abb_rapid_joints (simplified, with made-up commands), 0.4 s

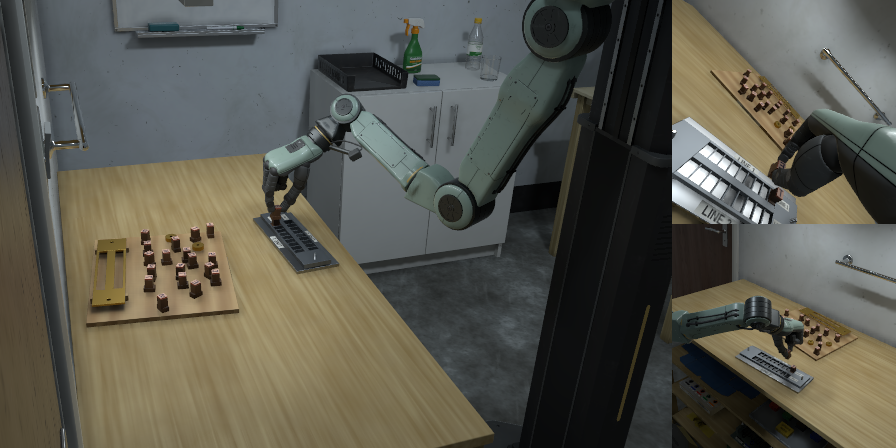R joints 58 16 99 41 -87 -62, 493 -385 84, 20 -8 -98, 97 17 19, 2, tips 19 42 149, 21 71 151, 8 54 76, -13 52 67. Torso joints 623. Base. Camera 796 1110 774, -26 -86 -43, -96 26 4
MoveAbsJ [58.3,16.4,98.5,40.7,-87.3,-61.7], v10, fine, tool0;
g_MoveTo 1.8;
Set_thumb [19.4,41.7,148.8];
Set_index [21.2,71.0,150.6];
Set_middle [8.0,54.2,75.7];
Set_ring [-13.3,52.1,67.2];
Set_torso [623.1];
Set_base [0.0,0.0,0.0];

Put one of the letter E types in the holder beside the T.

MoveAbsJ [59.8,14.9,95.9,40.2,-82.6,-64.0], v100, fine, tool0;
g_MoveTo 0.6;
Set_thumb [20.4,50.2,146.6];
Set_index [22.3,62.9,148.3];
Set_middle [8.0,54.2,75.5];
Set_ring [-13.3,52.2,67.3];
